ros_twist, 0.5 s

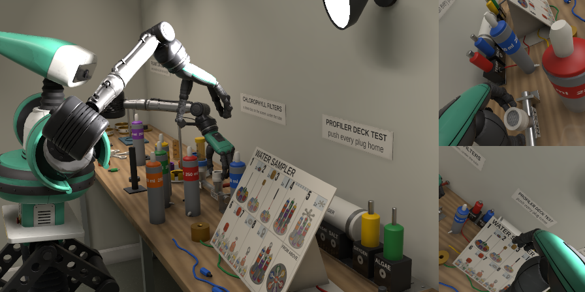R 354 -297 387, 0 0 -100, 100 0 0, 96, tips 15 -12 123, 21 106 124, 4 106 125, -13 107 122, -28 104 102. L 556 85 112, -3 9 -100, -36 93 10, 46, tips 14 -16 124, 23 -78 125, 6 -77 125, -10 -41 62, -22 -40 55. Base. Camera -139 -1523 623, 39 89 -23, 91 -41 -4

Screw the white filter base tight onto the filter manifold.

right_twist: {linear: {x: 0.000, y: 0.000, z: 0.000}, angular: {x: 0.00, y: 0.00, z: 0.00}}
right_gripper: {position: 0.096}
right_thumb: {thumb_x: 0.000, thumb_y: 0.000, thumb_z: 0.000}
right_index: {index_x: 0.000, index_y: 0.000, index_z: 0.000}
right_middle: {middle_x: 0.000, middle_y: 0.000, middle_z: 0.000}
right_ring: {ring_x: 0.000, ring_y: 0.000, ring_z: 0.000}
right_little: {little_x: 0.000, little_y: 0.000, little_z: 0.000}
left_twist: {linear: {x: 0.000, y: -0.001, z: -0.001}, angular: {x: 0.00, y: 0.00, z: 1.80}}
left_gripper: {position: 0.046}
left_thumb: {thumb_x: 0.000, thumb_y: 0.000, thumb_z: 0.000}
left_index: {index_x: 0.000, index_y: 0.000, index_z: 0.000}
left_middle: {middle_x: 0.000, middle_y: 0.000, middle_z: 0.000}
left_ring: {ring_x: 0.000, ring_y: 0.000, ring_z: 0.003}
left_little: {little_x: 0.000, little_y: -0.001, little_z: 0.004}
cmd_vel: {linear: {x: 0.000, y: 0.000}, angular: {z: 0.000}}
